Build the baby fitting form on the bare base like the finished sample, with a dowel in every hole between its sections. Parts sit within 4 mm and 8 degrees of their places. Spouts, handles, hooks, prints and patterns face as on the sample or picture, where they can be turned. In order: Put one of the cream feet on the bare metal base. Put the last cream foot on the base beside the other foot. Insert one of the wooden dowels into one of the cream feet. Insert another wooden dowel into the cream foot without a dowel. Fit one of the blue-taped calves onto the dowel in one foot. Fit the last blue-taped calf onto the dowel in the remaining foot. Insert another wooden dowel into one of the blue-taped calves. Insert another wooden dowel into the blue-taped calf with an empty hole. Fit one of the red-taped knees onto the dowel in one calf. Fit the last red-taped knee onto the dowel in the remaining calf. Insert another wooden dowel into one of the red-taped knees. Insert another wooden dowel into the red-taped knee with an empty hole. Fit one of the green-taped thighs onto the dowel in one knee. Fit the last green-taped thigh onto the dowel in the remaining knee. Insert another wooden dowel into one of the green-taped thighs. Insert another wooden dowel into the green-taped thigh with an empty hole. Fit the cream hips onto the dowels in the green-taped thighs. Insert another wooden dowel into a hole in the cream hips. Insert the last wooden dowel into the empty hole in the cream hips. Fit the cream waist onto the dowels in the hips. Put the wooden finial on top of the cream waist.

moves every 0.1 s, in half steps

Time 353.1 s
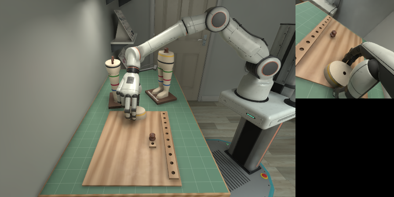C530 R482611421500600497484497401090t522511677i534622678m509622678r486557594l470556585e577504450

hold
hold
Rt500507500i500494500m500495500
hold
Ri500494500m500495500
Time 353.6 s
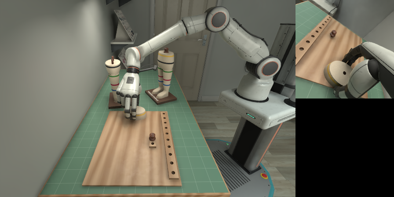C530 R482611421499600497483497401080t522516677i534617678m509618678r486557594l470556585e577504450

Rt500505500i500495500m500495500
Ri500495500m500495500
Rt500499500i500499500m500495500
Rt500503500i500499500m500499500
Rt500512499i500495500m500496499r500501497l500500497
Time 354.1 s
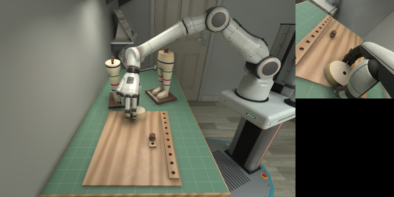C530 R482611421499600497483497401076t522516677i534614678m509614678r486557594l470556585e577504450

Rt501522498i499491500m500493499r500500496l501500496
Rt501523497i499489499m499490498r500500496
Rt502524497i499487499m499488498r500500496l501501496
R502492500r500500496
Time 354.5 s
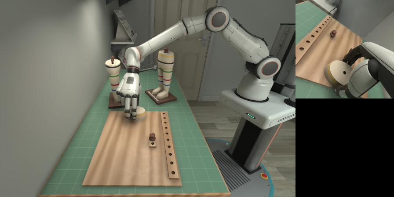C530 R482611421499600497483497401073t521520677i534614678m509614678r486557589l470556581e577504450

R502486500r500501496l501501497
R502476500r500501496l500501497
R502470500
R502462500500506500500m500489498r500501496l500501497
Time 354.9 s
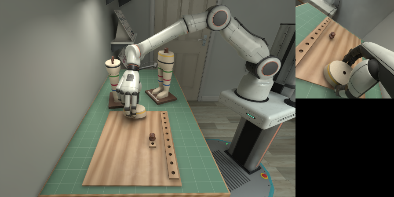C530 R482607421499600497483497401073t522520677i534613678m509613678r486558584l470557576e578502450

R502458500500512500500
R502452502500522500500t501524497r500501497l500501497
R502448504500530500500
R502444504500534500500r499502498l500501498
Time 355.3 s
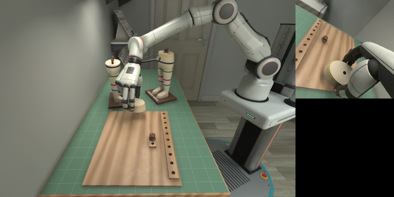C530 R482597421499600497468497405073t521519677i534613678m509613678r486559581l469559573e584495450

R500444504500536500500
R498444504500536500500
R498442504500536502500
R499442506500536502500
